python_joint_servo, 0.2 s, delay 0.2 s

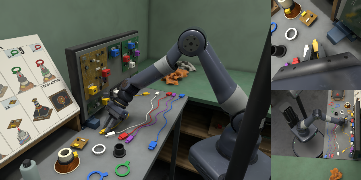R joints -47 45 82 54 44 -97, 352 498 19, -18 62 -76, 96 29 1, 17. Torso joints 441. Camera -342 629 552, 84 -34 -44, -37 -93 0
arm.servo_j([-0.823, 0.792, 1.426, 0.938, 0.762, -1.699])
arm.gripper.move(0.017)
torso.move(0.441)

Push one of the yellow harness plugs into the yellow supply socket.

arm.servo_j([-0.930, 0.583, 1.501, 0.768, 0.615, -1.226])
arm.gripper.move(0.000)
